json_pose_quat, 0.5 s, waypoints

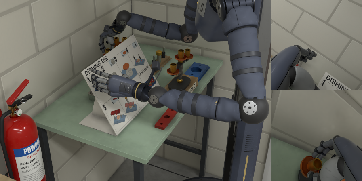R 490 -415 143, 0 0 -100, 72 -69 1, 32, tips 15 23 125, 24 70 125, 6 70 125, -10 40 64, -22 39 58. L 477 133 303, 36 -91 -18, -90 -29 -32, 96, tips 15 12 123, 21 -106 124, 4 -106 125, -13 -107 122, -28 -104 102. Base. Camera 451 1397 989, -5 -86 -51, -100 6 -2
{"right": {"position": [0.490, -0.415, 0.143], "rotation": [0.002, 0.921, 0.391, 0.002], "gripper": 0.032, "thumb": [0.015, 0.023, 0.125], "index": [0.024, 0.070, 0.125], "middle": [0.006, 0.070, 0.125], "ring": [-0.010, 0.040, 0.064], "little": [-0.022, 0.039, 0.058]}, "left": {"position": [0.477, 0.133, 0.303], "rotation": [0.268, 0.557, -0.530, 0.580], "gripper": 0.096, "thumb": [0.015, 0.012, 0.123], "index": [0.021, -0.106, 0.124], "middle": [0.004, -0.106, 0.125], "ring": [-0.013, -0.107, 0.122], "little": [-0.028, -0.104, 0.102]}, "base": [0.000, 0.000, 0.000]}

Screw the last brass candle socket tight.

{"right": {"position": [0.490, -0.416, 0.142], "rotation": [0.001, 0.719, 0.695, 0.000], "gripper": 0.031, "thumb": [0.015, 0.024, 0.125], "index": [0.024, 0.069, 0.125], "ring": [-0.010, 0.040, 0.066], "little": [-0.021, 0.039, 0.059]}, "left": {"position": [0.476, 0.133, 0.303]}, "base": [0.000, 0.000, -0.001]}
